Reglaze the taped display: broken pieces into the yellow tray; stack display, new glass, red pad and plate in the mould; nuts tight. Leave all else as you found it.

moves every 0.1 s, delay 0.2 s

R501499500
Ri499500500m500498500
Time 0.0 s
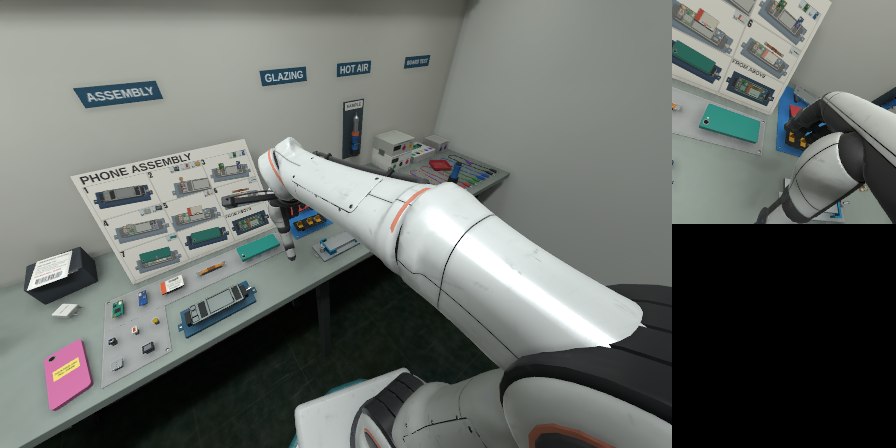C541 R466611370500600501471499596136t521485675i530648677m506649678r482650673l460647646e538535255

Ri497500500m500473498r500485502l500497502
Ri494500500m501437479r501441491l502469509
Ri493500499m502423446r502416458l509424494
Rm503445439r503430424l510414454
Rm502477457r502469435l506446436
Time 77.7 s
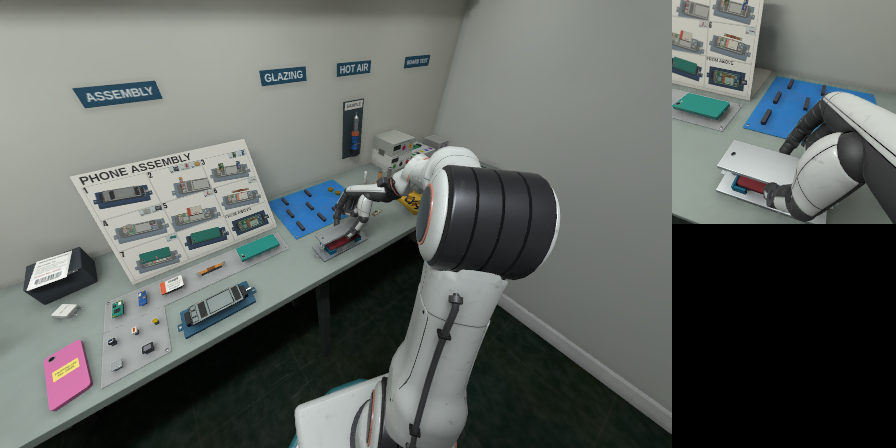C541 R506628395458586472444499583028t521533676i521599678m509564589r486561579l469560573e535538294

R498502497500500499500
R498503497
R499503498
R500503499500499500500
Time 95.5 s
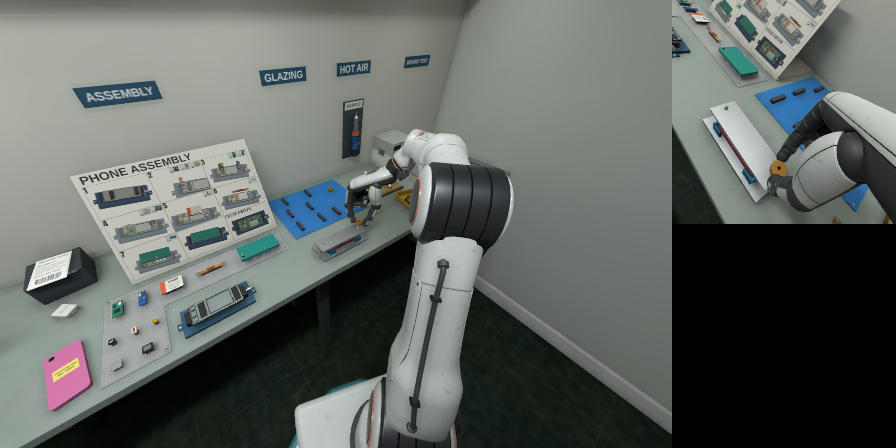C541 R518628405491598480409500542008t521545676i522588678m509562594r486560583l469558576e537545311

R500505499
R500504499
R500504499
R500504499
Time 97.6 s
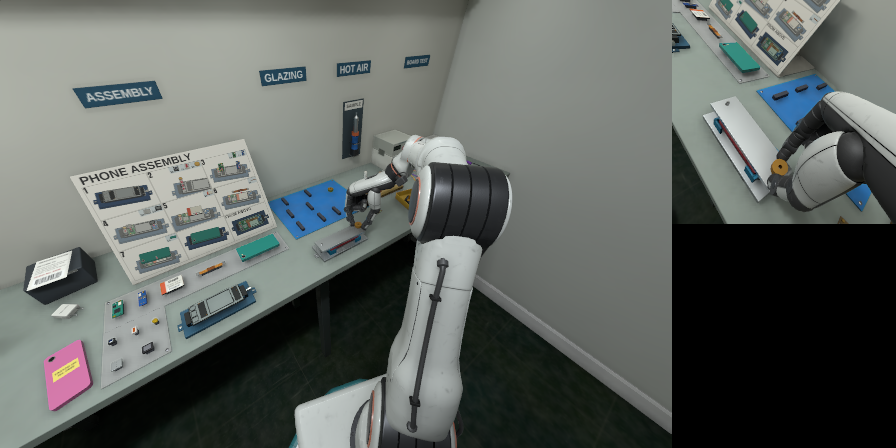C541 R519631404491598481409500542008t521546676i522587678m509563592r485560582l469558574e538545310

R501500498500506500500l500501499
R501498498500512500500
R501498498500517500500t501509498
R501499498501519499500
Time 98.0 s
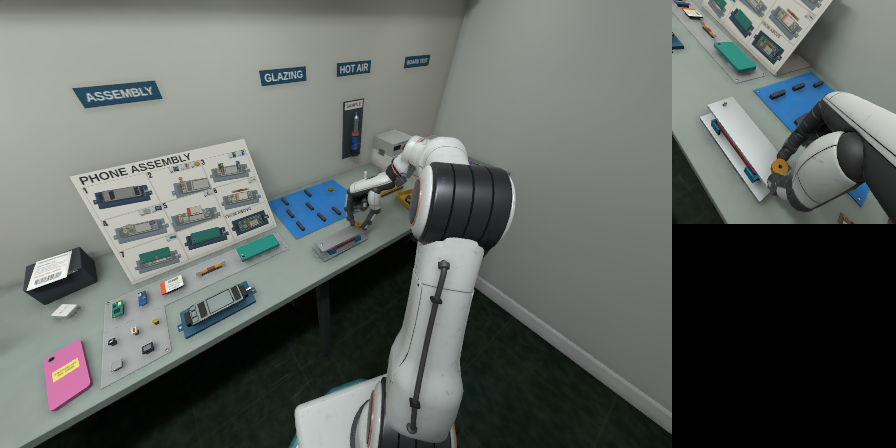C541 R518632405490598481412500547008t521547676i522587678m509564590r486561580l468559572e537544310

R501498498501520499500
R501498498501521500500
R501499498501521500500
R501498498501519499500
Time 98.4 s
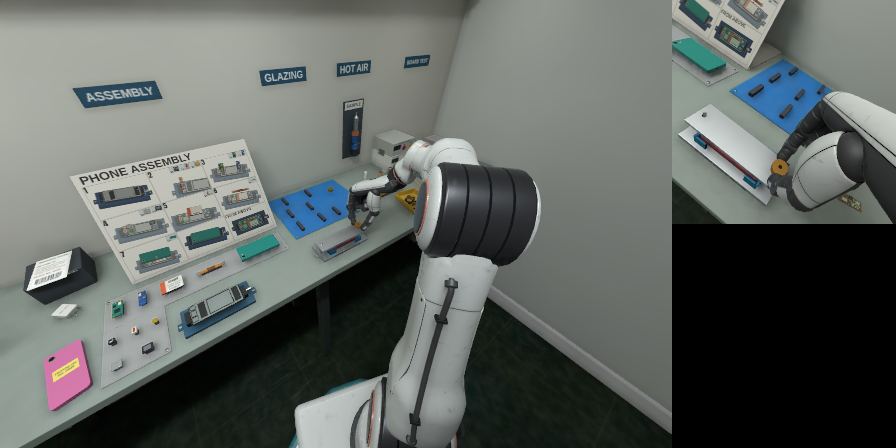C541 R519631404485598484429500570008t521546676i522587678m509564589r486561580l468560572e536540300

R501496498500512499500
R500494498
R500494499
R500495499501500500500
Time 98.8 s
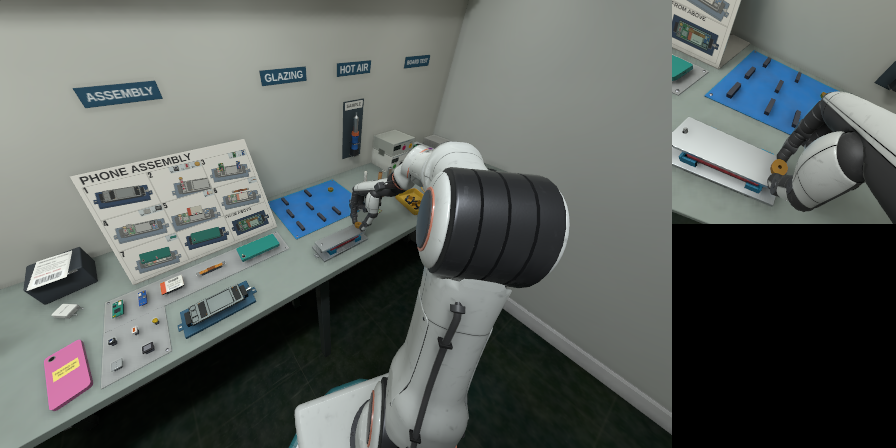C541 R520631404482598488446501584008t521547676i522588678m509564589r486561580l468560572e534537291

hold
hold
R501496499t501507498i501491498
R502496497t500502499i500497499
R503497495t500499500i500501500
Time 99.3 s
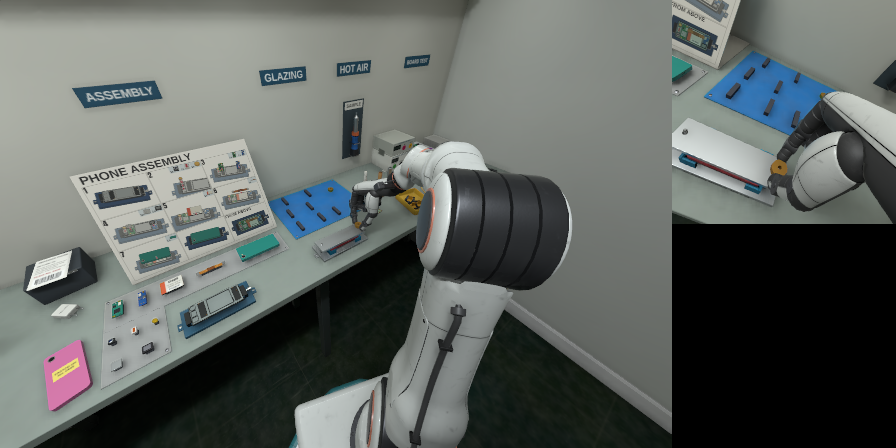C541 R518631405482598488446500584008t520546676i522587678m509564589r486561580l468560572e533537292

R504498494t500498500
R504500494t500496500i500499499
R504501494t500496500i500498499
R505501493t500493500i500500498m500499502r500499502l500499502
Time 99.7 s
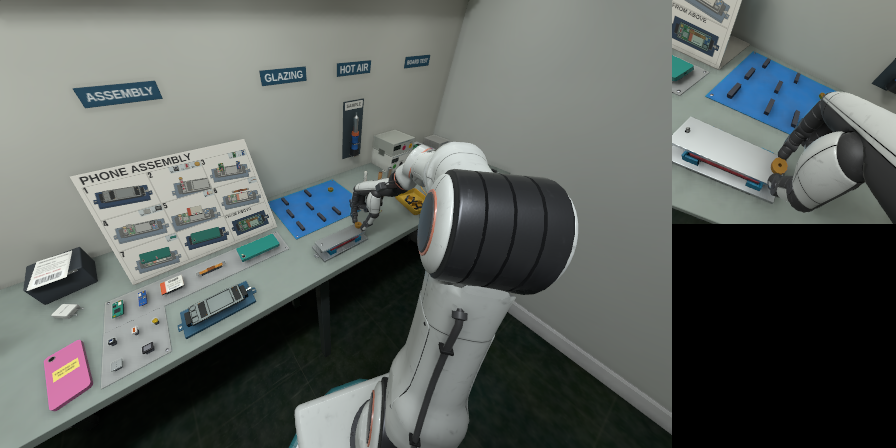C541 R520630403482598489446500584012t520546676i521594679m509564589r486561580l468560572e534536289

R505501493t501489501i501504499m500501505r500500505l501497506
R506502494i501502498m500500507r500499506l501498504
R506501496m500500508r500499504l501498507
R507500498i501497499m500499508r500496506l500500504
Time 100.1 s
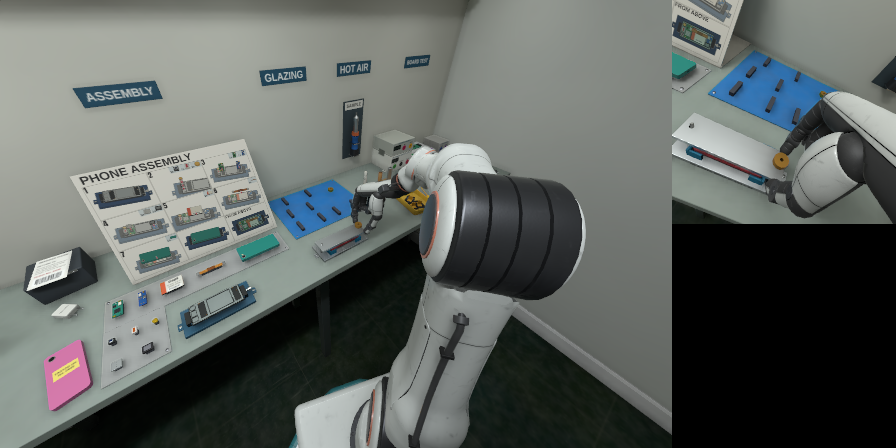C541 R522630401482598489446500584026t521536676i521603678m509564593r486561583l469558576e534536288

R507500500i501494499m500499507r500498507l500501504
R507501500i501493499m500498506r500499506l501500502
R507501499i501492499r500500503l501500502
R506500497i501491500r500500502
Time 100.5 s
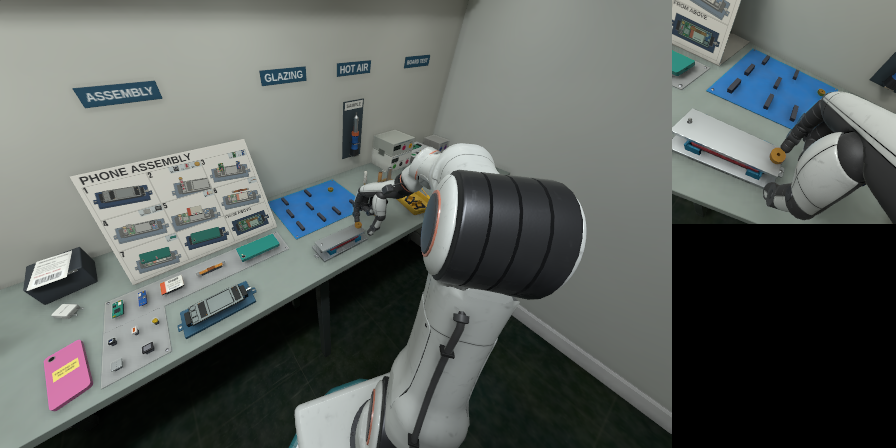C541 R524630401482598489446500584030t521533677i521606678m509563603r486557591l469557581e534536288

R506500495i501491500l501499501
R506501495i501491500r500500501
R505501494i501490499l501499501
R503501493l500499501
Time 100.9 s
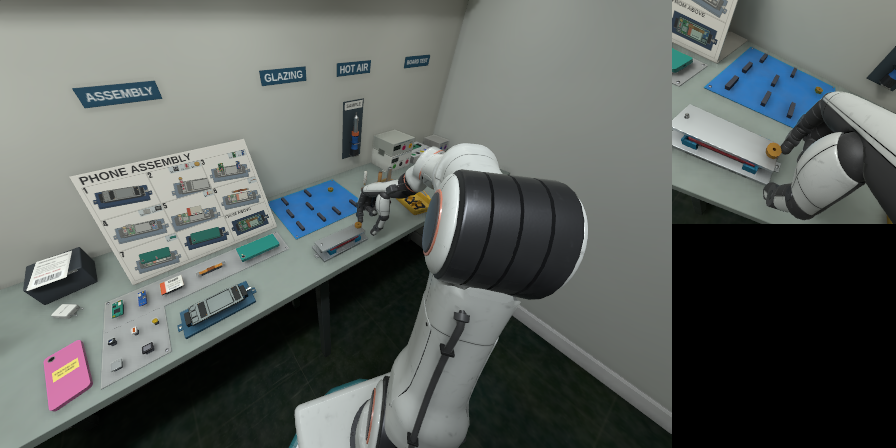C541 R526630402482598489446500584028t521533677i521603678m509561605r486557594l470556583e534537290

R502501493
R501500493
R501500493i500500499
R500501493i500502500
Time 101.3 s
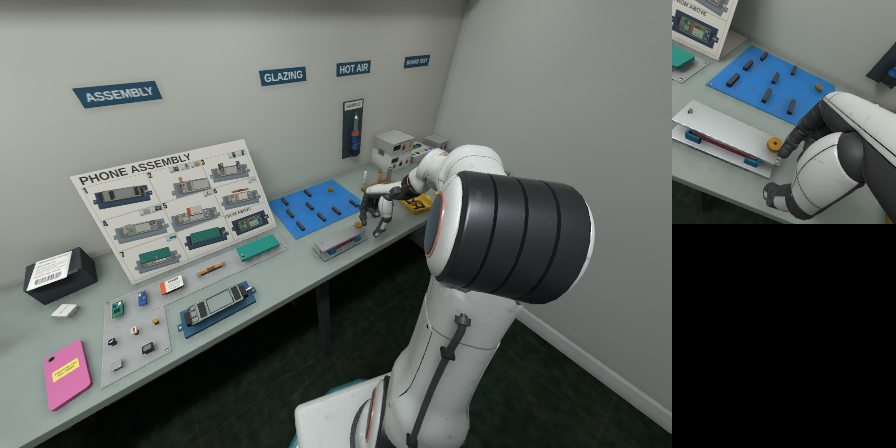C541 R527631400482598489446500584024t521533677i522595677m509561605r486557594l469555584e534536289

R499501493i500502500
R498500494i499504501
R497500494i499505501
R496500494
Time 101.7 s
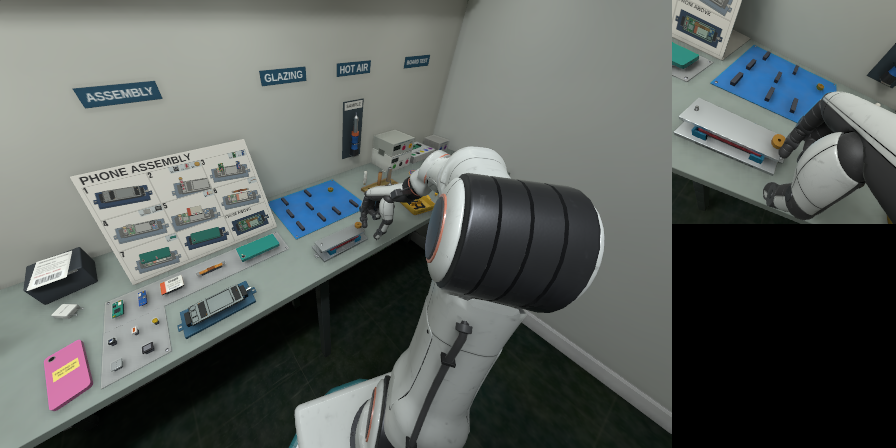C541 R527631397482598489446500584025t521533677i522596677m509562605r486557594l469555584e533536287

R495500494i500506501
R494500495i500507501
R494500497
R494500497i500508501
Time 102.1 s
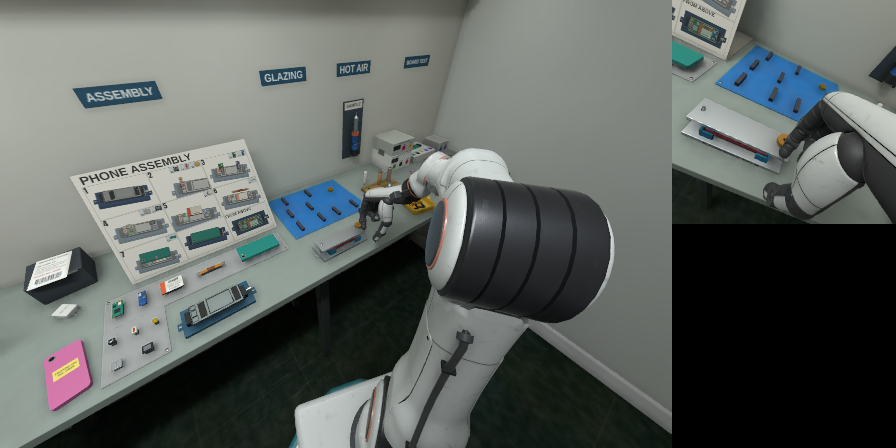C541 R526631395482598489446500584025t521533677i521596677m509562605r486557594l469555584e533535285

R494500497i499509502
R493500498i499510502
R493500500i499510501
R493500502i499511501
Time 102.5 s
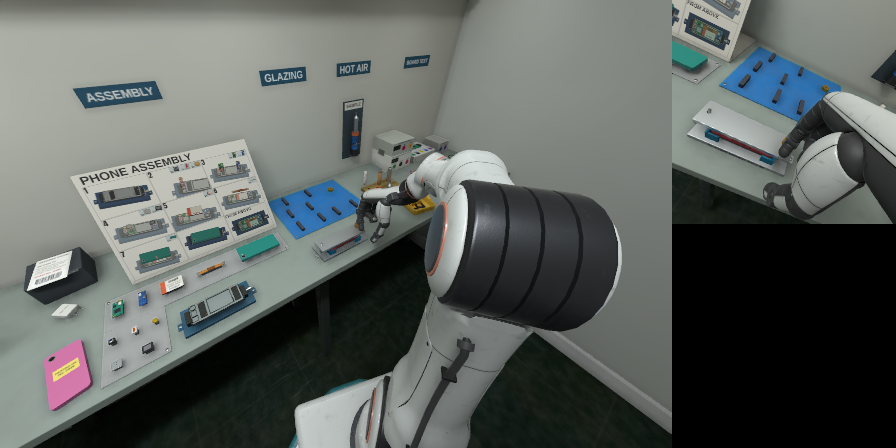C541 R525630393482598489447500585025t521533677i522597678m509562605r486557594l469555584e533535282

R493500502
R494500503i498513501
R495500504i498513501
R497500506
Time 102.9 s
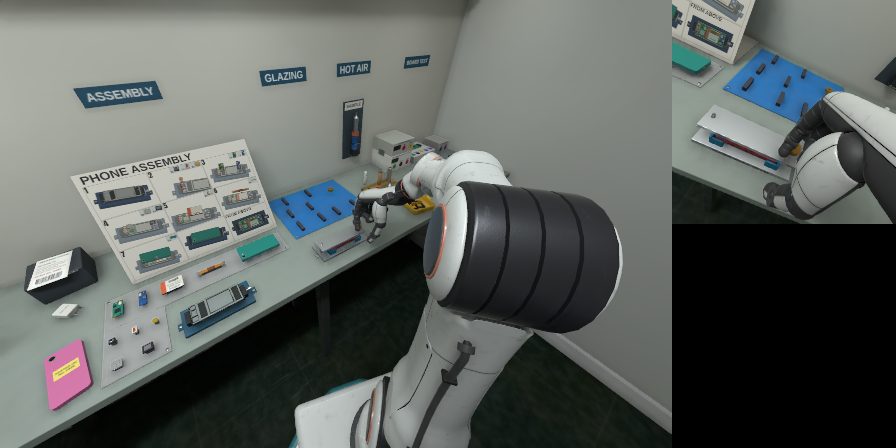C541 R522630392482598488446500584026t521533677i523599678m509562605r486557594l469555584e532535281

R497500507i497509500
R498500506
R499500506i498501500
R501500506i499498500
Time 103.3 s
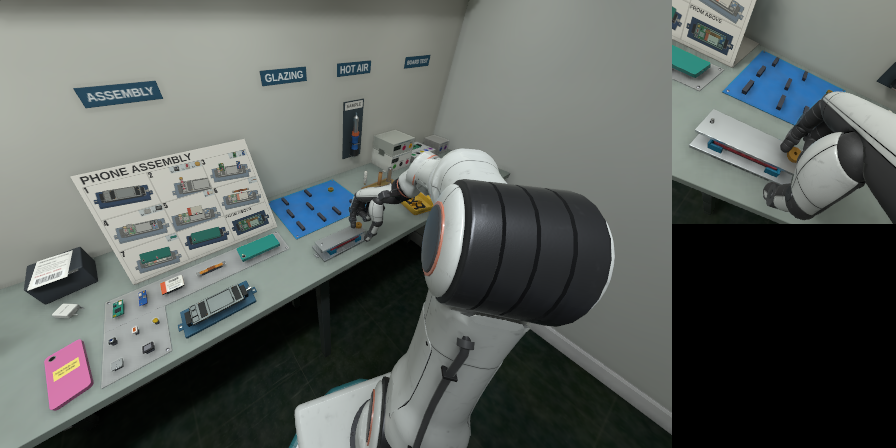C541 R520630394482598488446500584031t521533677i521609679m509562605r486557594l469555584e532535282

R501500506i499496500
R501500506i500495500
R502500505i500493499
R504500505i500493499
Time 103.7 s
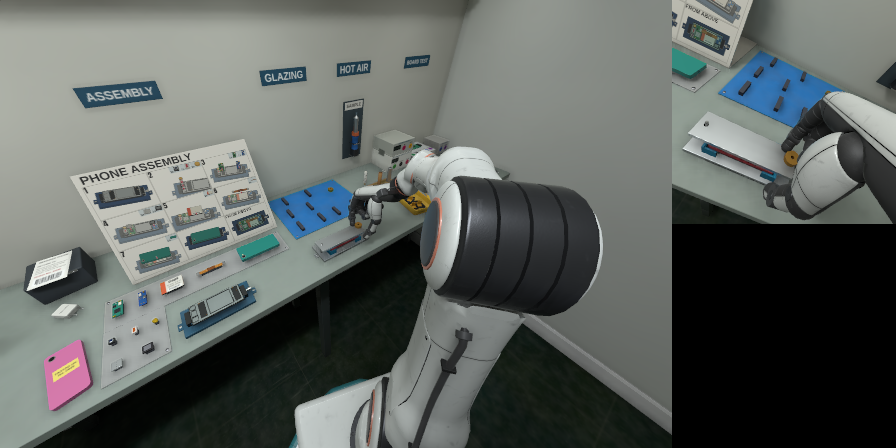C541 R520630397482598488446500584031t521533677i520608679m509562605r486557594l469555584e533535284

R505500504i500493499
R506499504i500493499
R507499504i500492499
R508500503i500491499
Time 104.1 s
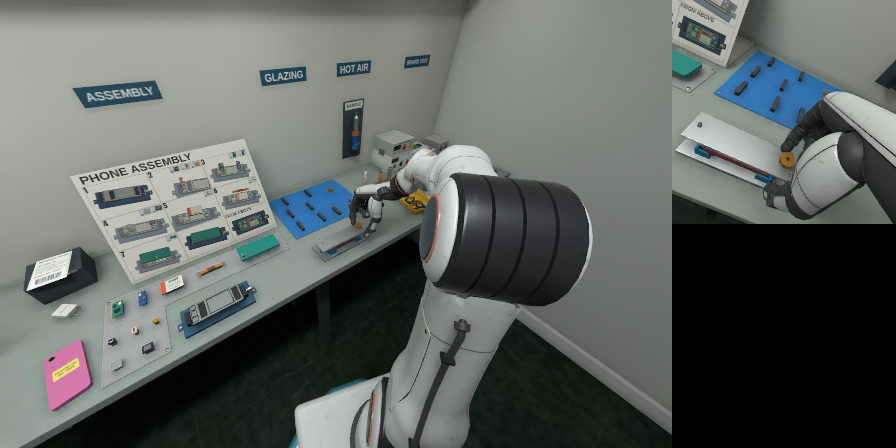C541 R521631399482598488446500584030t521533677i521606678m509562605r486557594l469555584e533536286

R507500501i501490499
R507499500i501489499
R507499500i502488498
R507500500i502487498
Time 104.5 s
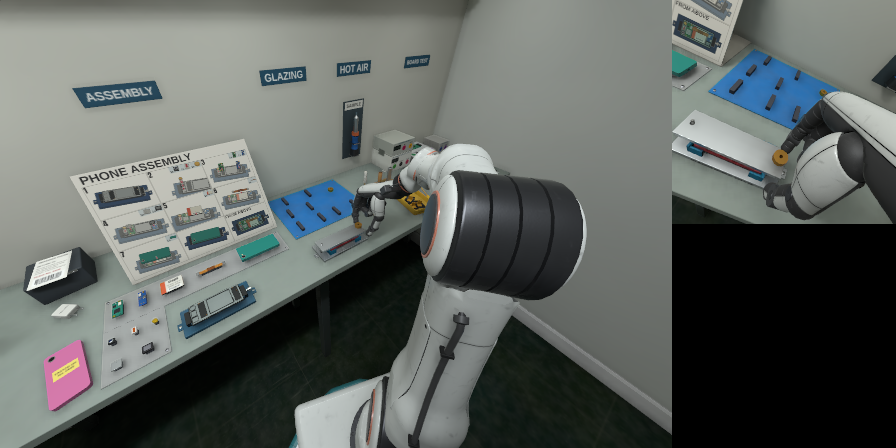C541 R523630400482598489446500584030t521533677i520606679m509561605r486557594l469555584e534536288

R507500498i502486498
R506500496
R505499495i502488498
R504499494
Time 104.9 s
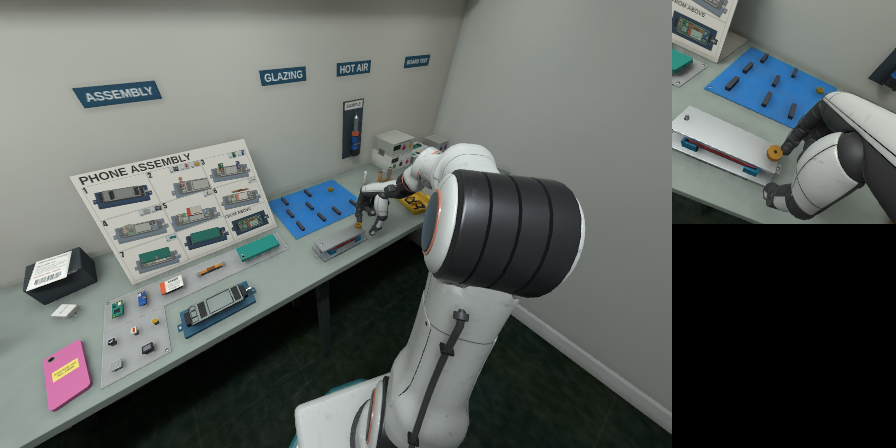C541 R525631402482598489446500584028t521533677i521602678m509561605r486557594l469555584e534537290

R504499494
R502499494
R501499494i501498500
R502499494i500501501
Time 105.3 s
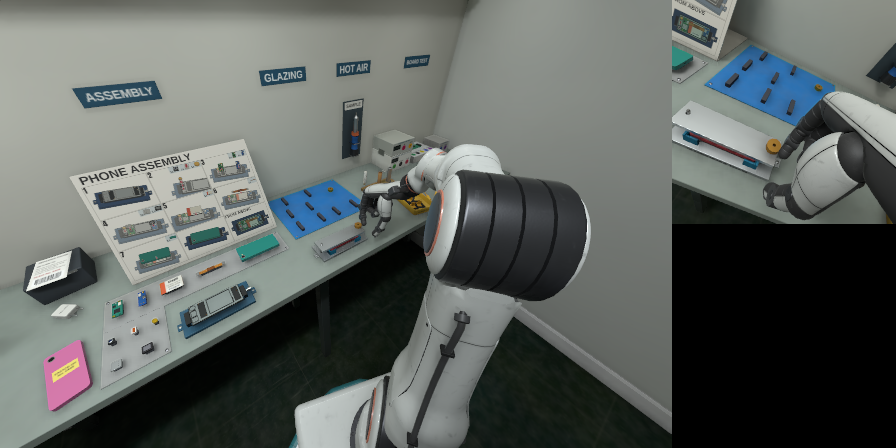C541 R527631401482598489446500584023t521533677i522593677m509561605r486557594l469555584e534536289

R502500494i500504501
R501500493i500504501
R499500493i500504500
R497500493i500504500
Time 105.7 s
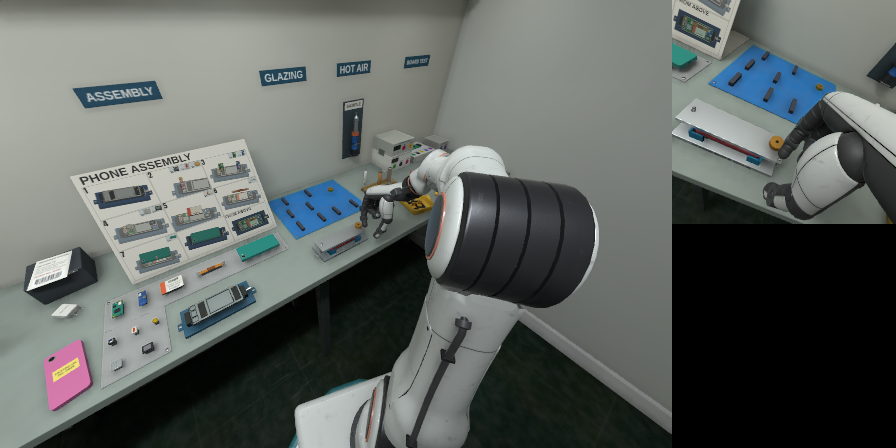C541 R529630397482598489447500585024t521533677i522595677m509562605r486557594l469555584e534536287

R497500494i499505501
R496499494i499506501
R495499495i499507501
R494500497i500507501
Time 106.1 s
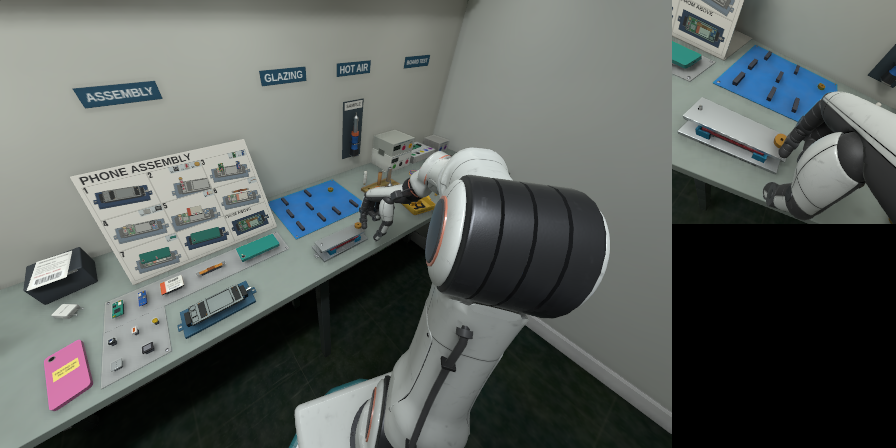C541 R527631396482598489446500584025t521533677i522597677m509562605r486557594l469555584e533536286

R494500497
R494499497i499508501
R493499497i499509501
R494500499i499509501
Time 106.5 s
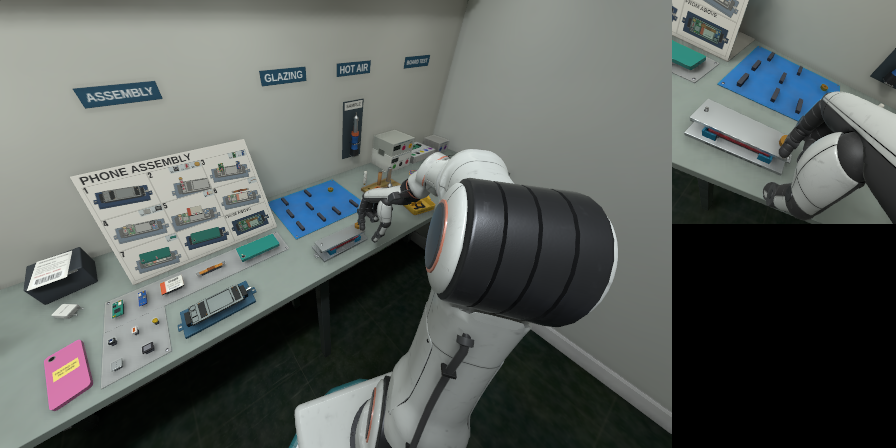C541 R526630393482598489447500585025t521533677i522597678m509562605r486557594l469555584e533535283

R493500501i499510501
R493500501
R493500502i499511501
R494500503i498512501
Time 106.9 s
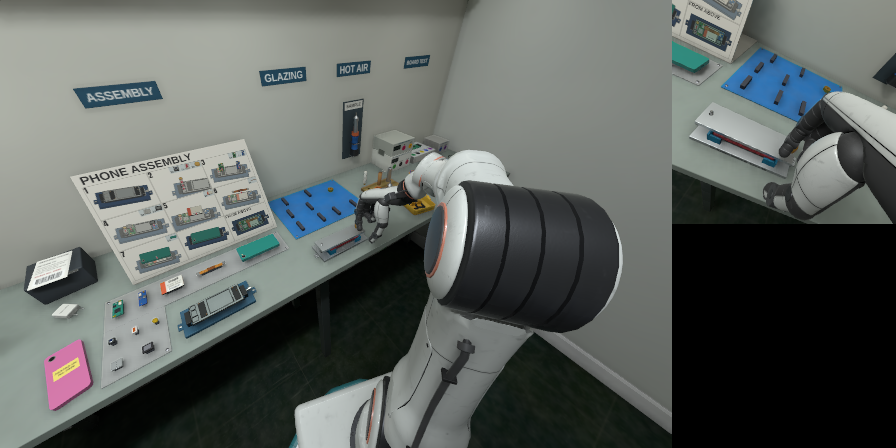C541 R524630393482598489446500584025t521533677i522597677m509562605r486557594l469555584e532535282

R495500505i498512501
R497500506i498511501
R498500507i497510501
R498500506
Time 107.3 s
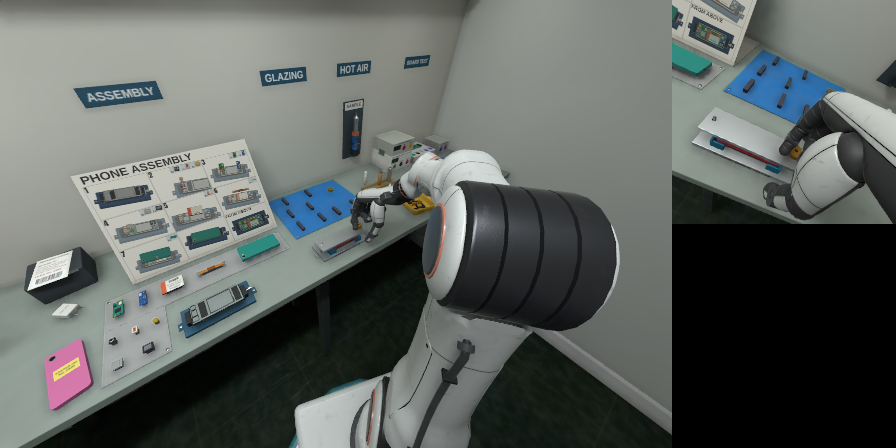C541 R521630393482598488446500584028t521533677i522602678m509562605r486557594l469555584e532535282

R499500506i498502500
R501500506i499498500
R501500506i499496500
R501500506i499494500
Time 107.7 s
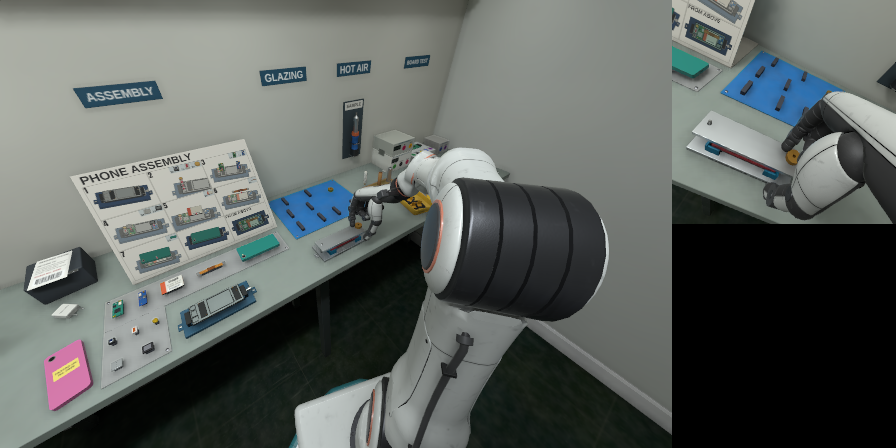C541 R520630396482598488446500584032t521533677i520610679m509562605r486557594l469555584e532535283

R503500506i500493499
R504500505i500493499
R505500504i500493499
R506500504i500492499
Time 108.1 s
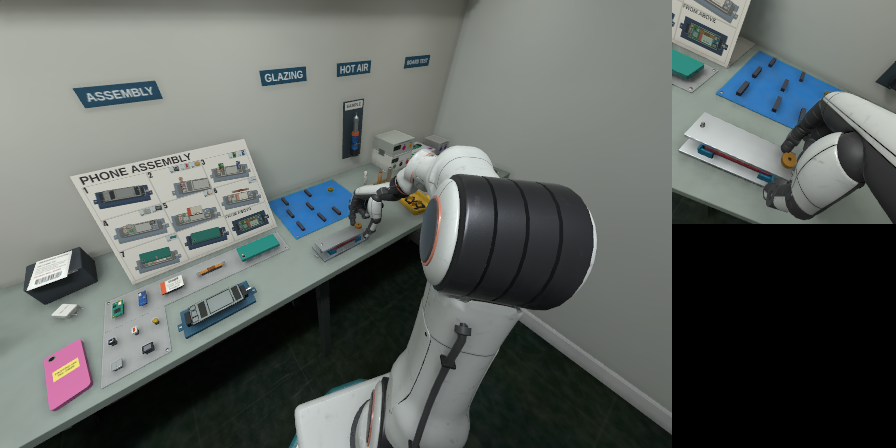C541 R520630398482598488446500584030t521533677i520607679m509562605r486557594l469555584e533535286

R507500504i500491499
R507500503i501490499
R507499501i501489499
R507499500i501489498
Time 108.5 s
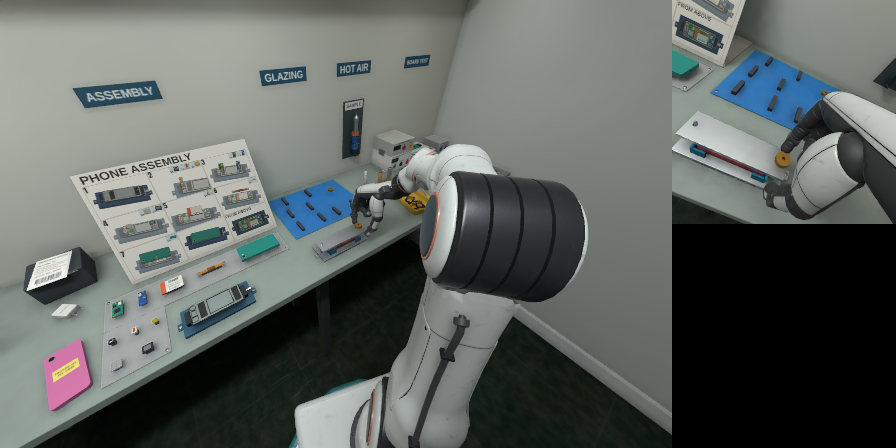C541 R522631400482598488446500584030t521533677i520606679m509561605r486557594l469555584e533536288

R507500499i501488498
R507500499i502487498
R507499498i502487498
R506499496i502487498
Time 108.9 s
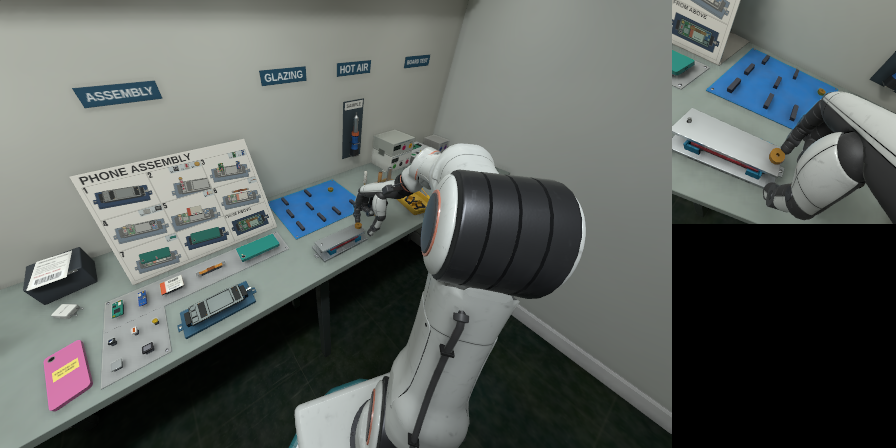C541 R523631402482598489446500584029t521533677i520605678m509561605r486557594l469555584e534537290

R505500495i502488498
R504500495
R503499495
R502499494i502496500
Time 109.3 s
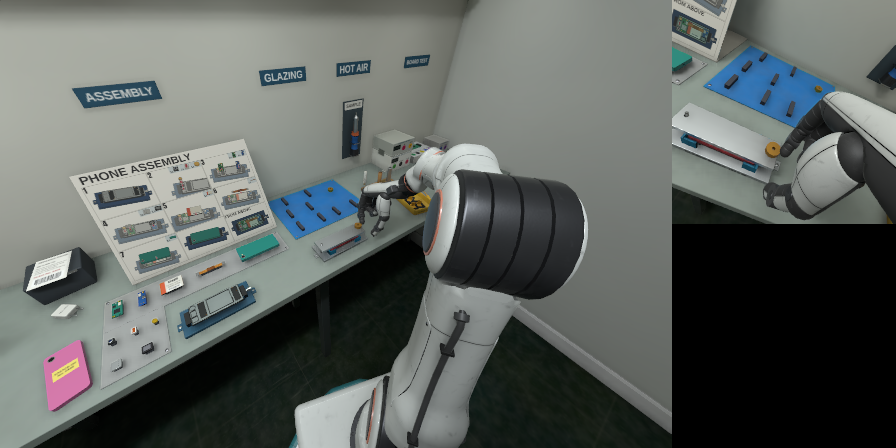C541 R526631402482598489446500584025t521533677i521597677m509561605r486557594l469555584e534537290

R502500493i501501500
R502500493i500503501
R502500494i500504501
R500500494i500505501
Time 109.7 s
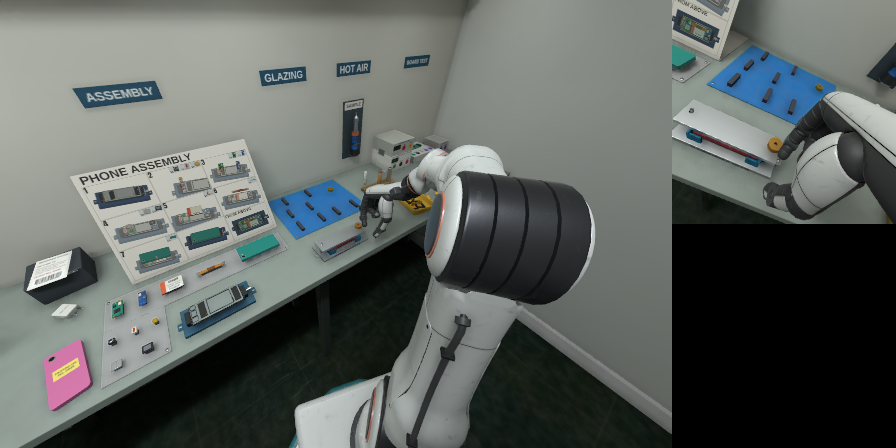C541 R527631399482598489446500584023t521533677i523593677m509562605r486557594l469555584e534536289

R498500494i500504500
R497499494i500505500
R496499494i500506501
R496499494i499506501
